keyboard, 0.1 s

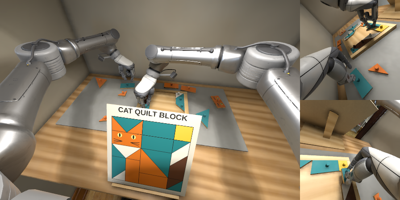R -21 458 417, 0 100 -1, -72 -1 -70, 0, tips 17 39 135, 18 62 136, 7 48 68, -12 47 60. L -136 465 644, 1 100 -1, -98 1 20, 11, tips 15 -31 134, 17 -70 136, 7 -47 80, -11 -43 71. Base. Camera 543, 0 71 70, 100 0 0

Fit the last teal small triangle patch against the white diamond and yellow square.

R> x1 L> a3 f4 w5 q1 x1
